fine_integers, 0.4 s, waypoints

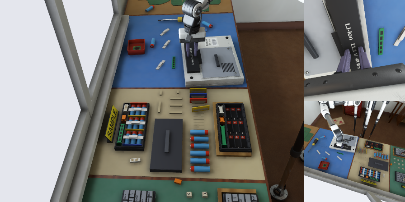R 643 324 821, 0 0 -100, 70 71 0, 22. Base. Camera -135 1232 1679, 56 -46 -69, -69 -72 -8
64287,32376,82057,11887,29077,-23,2171,0,0,0

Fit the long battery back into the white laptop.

63682,32070,82120,11886,29074,-18,6264,0,-2,0
